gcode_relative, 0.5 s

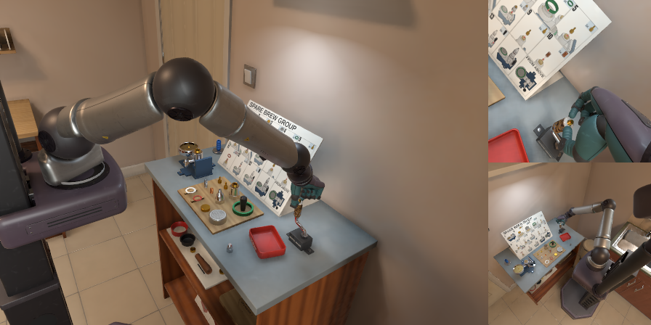R 593 -232 131, 0 0 -100, 96 28 0, 7, tips 18 30 107, 18 61 108, 6 44 66, -10 41 59, -21 40 53. Base. Camera -29 -757 713, 53 69 -49, 81 -58 6

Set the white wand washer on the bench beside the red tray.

G91 G1 X-25.9 Y-10.6 Z26.5 A1.0 B-0.7 C-7.4 S0.0
M100 (ring) -1.0 0.7 -0.4
